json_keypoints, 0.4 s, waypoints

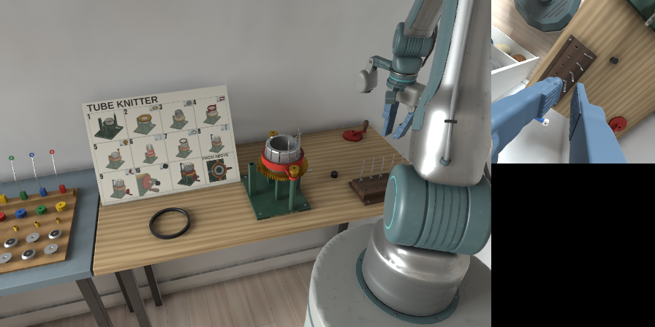R 479 -90 203, 0 0 -100, 79 61 0, 17. Base. Camera -370 258 727, 80 4 -60, 4 -100 -3
{"arm": {"points": [478.9, -90.6, 322.7, 464.1, -101.7, 202.7, 493.3, -78.9, 202.7]}, "base": [0.0, 0.0, 0.000]}

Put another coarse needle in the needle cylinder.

{"arm": {"points": [480.5, -164.1, 275.4, 462.3, -169.8, 155.5, 497.7, -158.9, 155.4]}}
